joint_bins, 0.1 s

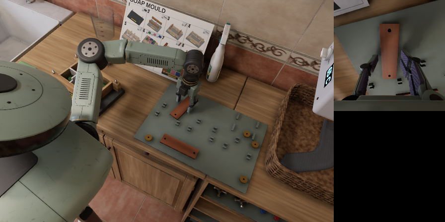R joints -40 110 84 104 69 90 -60, 687 -121 36, 0 0 -100, -10 -100 0, 58. Torso joints 603. Base. Camera 71 -371 911, 50 27 -82, 56 -82 7

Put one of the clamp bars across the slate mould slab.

128 127 129 128 129 127 128 122 128 128 128 128
